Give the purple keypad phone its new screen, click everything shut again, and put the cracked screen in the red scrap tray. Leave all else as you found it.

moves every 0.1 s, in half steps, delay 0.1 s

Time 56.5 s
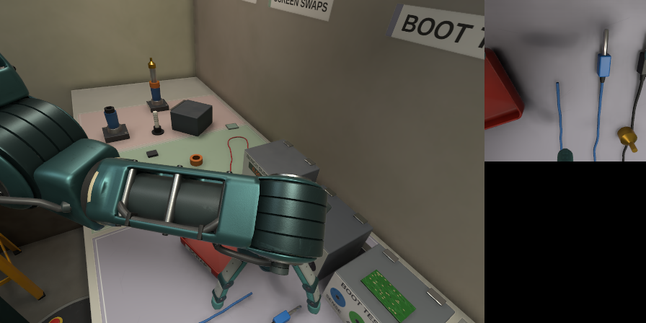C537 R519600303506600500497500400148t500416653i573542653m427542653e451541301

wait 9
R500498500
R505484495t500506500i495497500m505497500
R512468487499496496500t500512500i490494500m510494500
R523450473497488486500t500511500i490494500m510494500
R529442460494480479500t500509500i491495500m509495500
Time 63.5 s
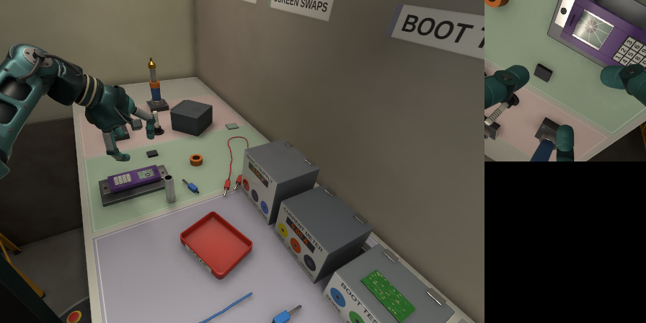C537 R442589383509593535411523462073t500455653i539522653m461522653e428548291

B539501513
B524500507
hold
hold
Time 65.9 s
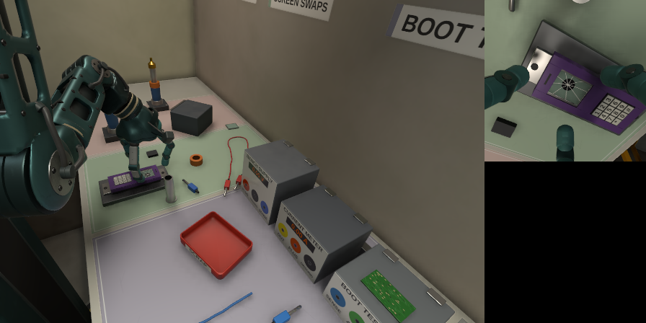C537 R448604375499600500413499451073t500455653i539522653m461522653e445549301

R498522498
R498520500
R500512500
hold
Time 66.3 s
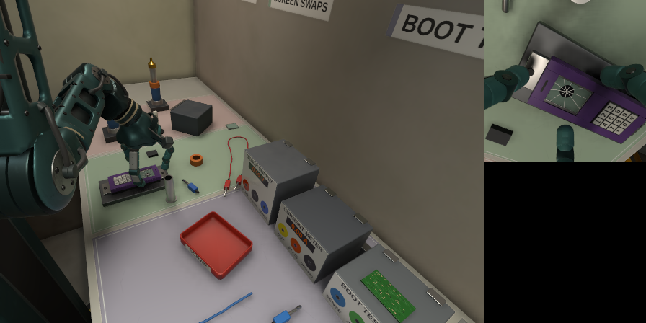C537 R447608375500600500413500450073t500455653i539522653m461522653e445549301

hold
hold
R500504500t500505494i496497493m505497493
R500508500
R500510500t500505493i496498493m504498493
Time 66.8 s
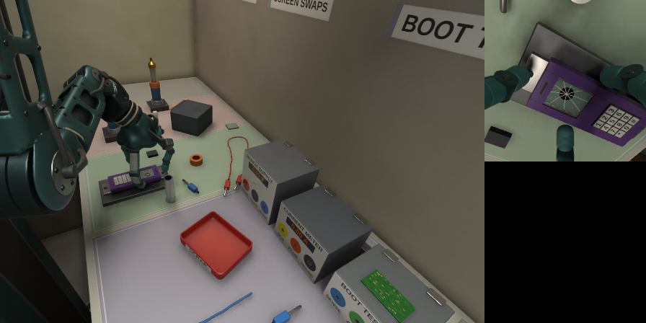C537 R447609375500600500413500451065t500458649i535520649m465520649e445549301

R500510500t500504494i496498493m503498493
R500510500t500505493i496498493m499500501
R500508500i500500501
R500506500t500502497
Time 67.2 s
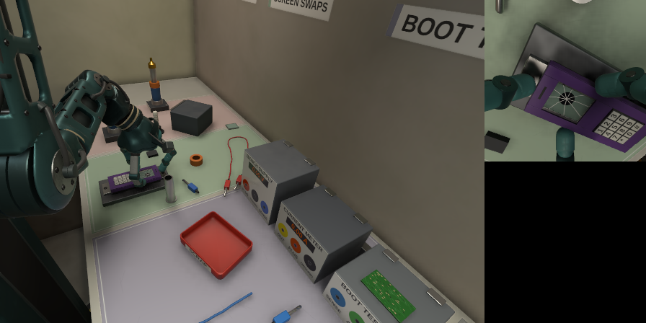C537 R447611375500600500413500450058t500464641i532518641m465520645e445549301

Rt500504502i492495497m510494496
Rt500512500i477487486m524486487
Rt500523494i468482477m534481478
Rt500525489i467481475m535480476
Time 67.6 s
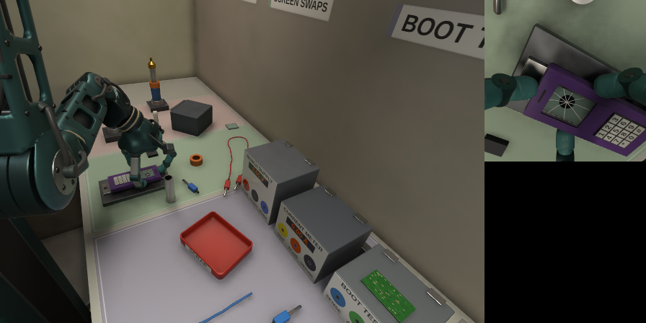C537 R448611375500600500413500450055t500466642i531518642m467519645e445549302

Rm535480477
R498498500500500500500
hold
hold
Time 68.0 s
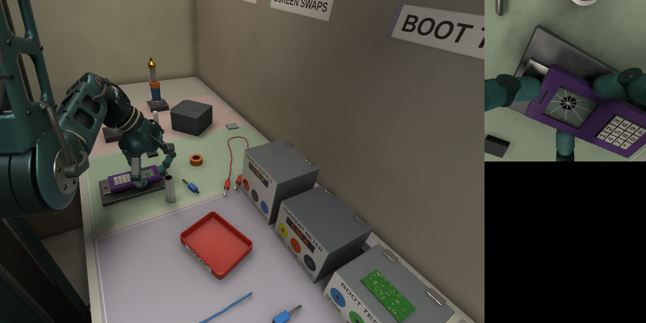C537 R448611375501600500413501450053t500468643i531518642m468519644e445549302

R498496498
R498492498
R498490498
R495490497m535481478
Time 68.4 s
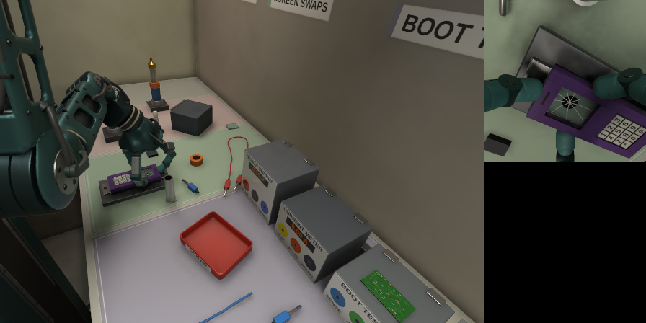C537 R448610375501600500413501450050t500472642i531518641m468518644e445549301

R493494497t500518490i467481474m535481478
R491492496t500517492i467482476m535481479
R491494496i467482476m535482479
R491494496i467483475m535482479
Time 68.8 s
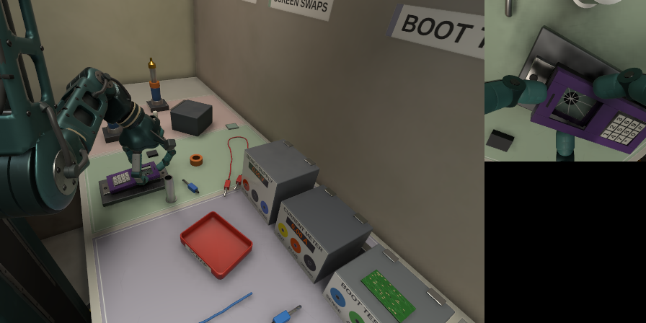C537 R449608375501600500414501450049t500474642i531518642m468518644e445549301

R491490496i467483475m535482479
R491484496i467483475m536483479
R493480495t500515491i467483475m536483480
R495482495i467483475m535484480
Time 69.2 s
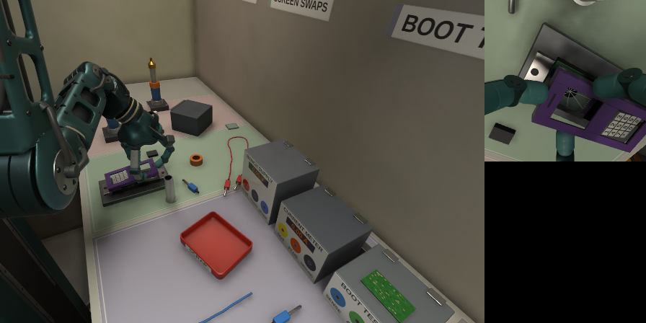C537 R448605375501600500413500450048t500476641i531518641m468518644e445549301

R495486497i466484475m536484481
R498492498t500512494i466484475m536485481
Rt500510494i466484474m536485480
Rt500509495i466485474m537485480
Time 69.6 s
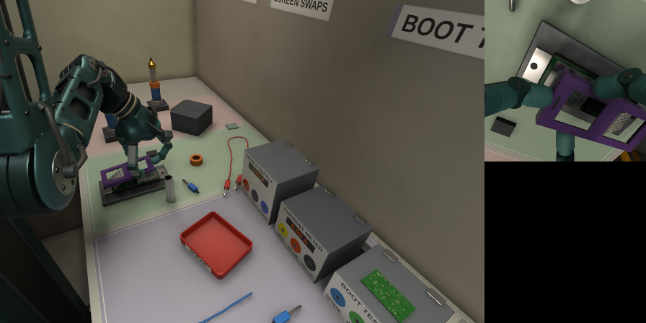C537 R448603375500600500413500450045t500480639i531518641m468518644e445549301

Rt500507496i465485473m537486480
Rt500503499i469487478m532489485
R498498502t500498502i474491484m526494491
R489496515t500494503i477493487m522497494
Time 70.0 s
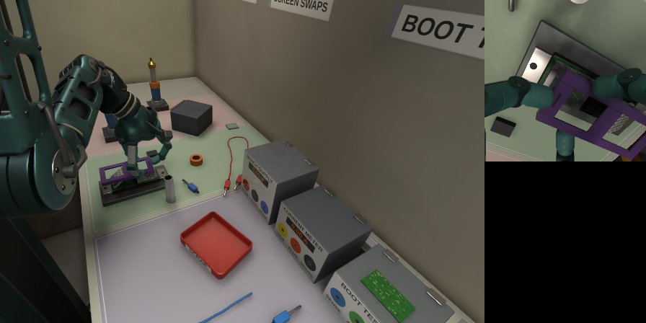C537 R447603375500600500413500450046t500479640i531518642m468519644e445549302

R477494529t500493503i479495489m519497495
R459498551498498498500t500496501i486492492m515491493
R445502572496496499500t500499500i485492492m516491492
R436510586492496500500t500501499m517490492
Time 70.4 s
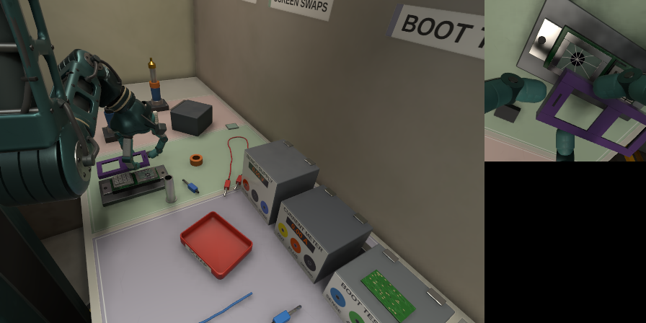C537 R440603385501600499414500449050t500473642i531518642m468518644e445552314

R432516589487498498500t500502500i483490492
R432522587485498499500t500501500i484491492m515491494
R438526580485498499500t500500501m514492494
R458534553490498500500i485491493m514492495
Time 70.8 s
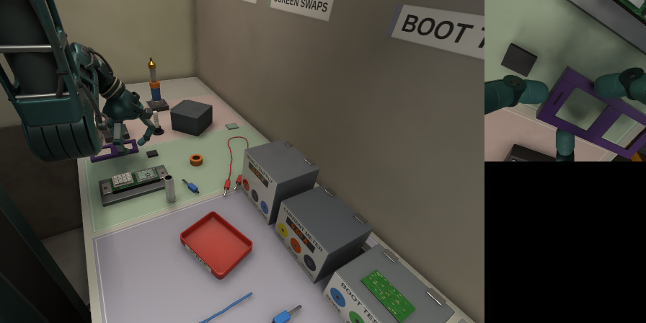C537 R426607402503599489415496448049t500474642i532518642m469518643e436554339

R479538529t500499500
R494534509t500499500m513492495
R498524500
R500514500
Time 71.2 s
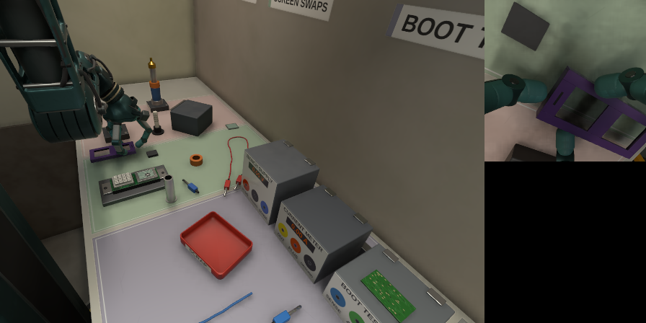C537 R423614406502599487415495448050t500473642i532518642m469518643e433553344

hold
hold
hold
Ri485492493
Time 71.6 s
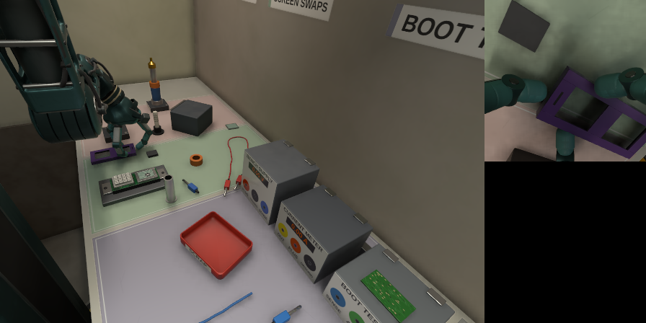C537 R423615406502599487415495448050t500473642i532518642m469518643e433553344

Ri486492494m512493496
R500498498t500495504i491495500m507496501
R500496500t500488508i500500507m498501506
R500494500t500486508i506504510m494504508
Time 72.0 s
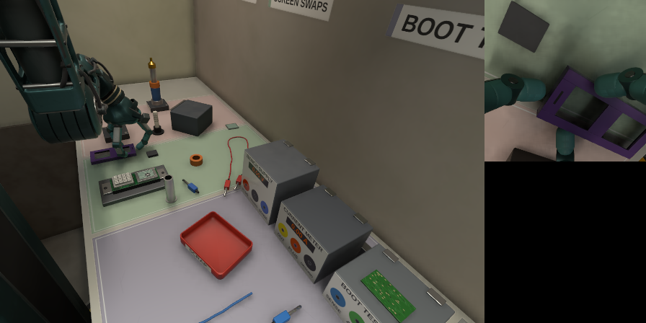C537 R423614406502599487415495448054t500468647i532518645m468518647e433553344

R500490500t500490505i507504508m493504506
R500488500m494504504
R500486500i501501501
R500482500t500498501m499500500
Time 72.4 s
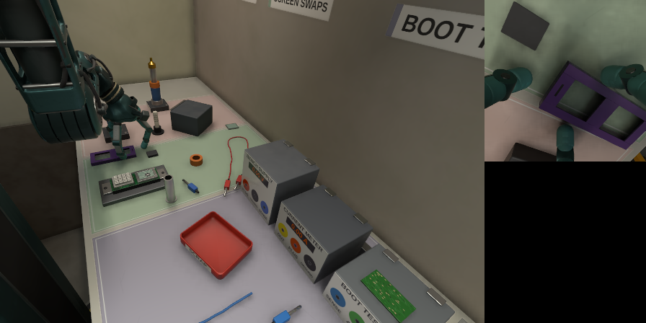C537 R423612406502599487415495448071t500458652i539522653m461523653e433553344

R500482500
hold
R500496500m501500500
hold
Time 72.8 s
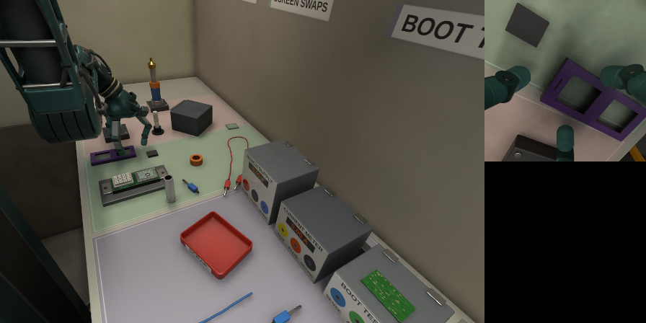C537 R423610406502599487415495448072t500456653i538522653m462522653e433553344

hold
R510494488t500504495i497498495m503498495
R523486471502500500500t500505493i496497493m504498493
R540480447508502500500t500504493i496498493m504498493
R553476428513502502500t500504494i497498493m504498493
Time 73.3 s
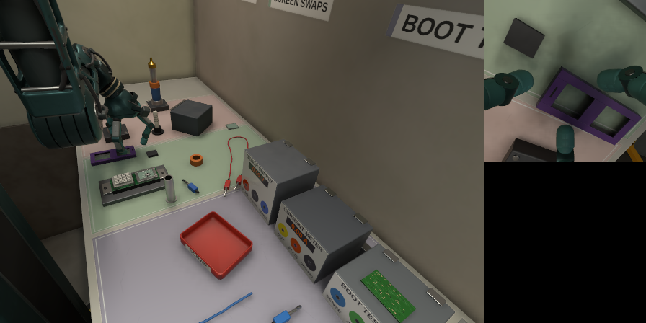C537 R427607401502599489415496448061t500461646i534519646m466520646e437554337

R564478414515504501500t500503498i499499500m502499500
R568482411515504501500t500505499i494497500m506497500
R564488414511504502500t500501498i499499497m501499497
R558496423t500501501i497498498m503499498
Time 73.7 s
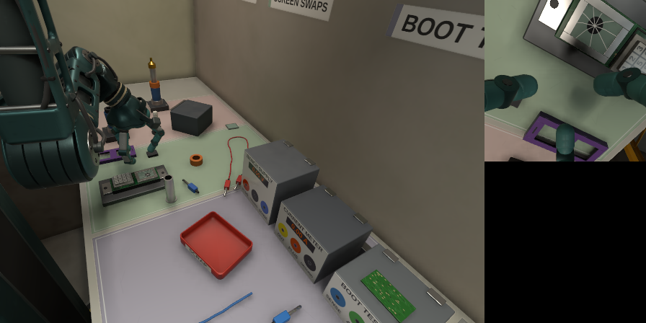C537 R441603383501600499413500450051t500466643i529517644m471517644e445552312

R542506445t500503500i494496496m506496496
R526514466t500499498i501501499m498501499
R513510485t500501499i499499499m501499499
Rt500498498i504503500m496503500
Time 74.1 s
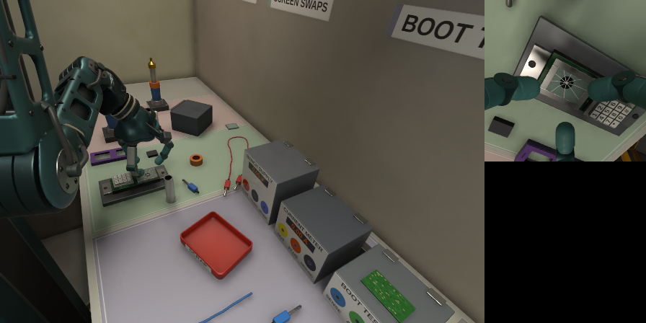C537 R447605375500600500413500450048t500466642i527516641m472516641e446549302

R500500500t500499499
hold
Rt500499500
hold
R500502500
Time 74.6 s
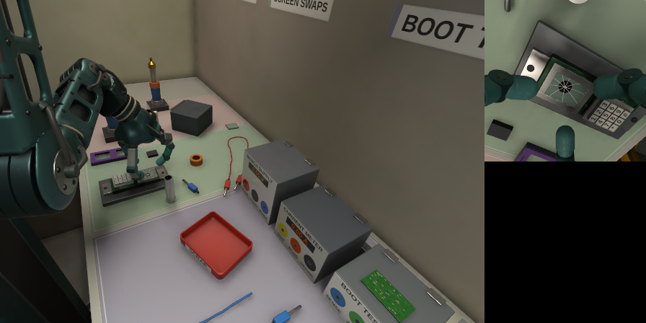C537 R447605374501600499413500450054t500465641i531518641m469518641e446549301

R500512500502500502500
R502522500
R502524500
R500522500
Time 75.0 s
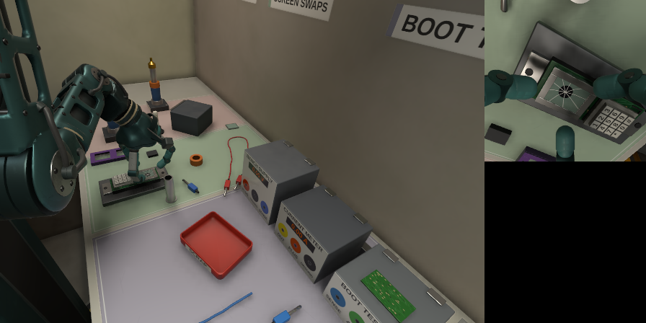C537 R447608374500600500413500450054t500464641i531518641m469518641e445548301

R500514502
hold
hold
hold
R500504500t500506496i496498496m504498496
